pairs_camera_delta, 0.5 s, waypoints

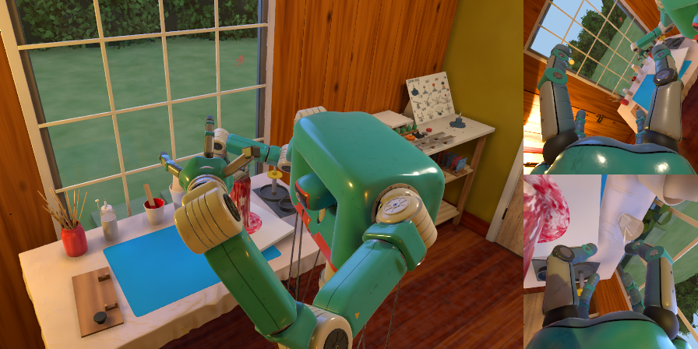R -183 -7 1782, -9 60 79, -9 -80 60, 54, tips 0 -34 123, 34 0 123, 0 33 123, -34 0 123. L -100 -25 733, -14 -40 91, 98 8 19, 126, tips 0 73 123, 73 0 123, 0 -73 123, -73 0 123. Base. Camera 1101, 3 -87 -50

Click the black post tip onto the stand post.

R: position x=-33 y=+61 z=-107 rotation rx=-6.4 ry=-26.5 rz=-31.8 grip=+1 thumb thumb_x=+0 thumb_y=+0 thumb_z=+0 index index_x=+0 index_y=+0 index_z=+0 middle middle_x=+0 middle_y=+0 middle_z=+0 ring ring_x=+0 ring_y=+0 ring_z=+0 | L: position x=+0 y=+0 z=+0 | base forward=+0 left=+0 turn_left=+0.0
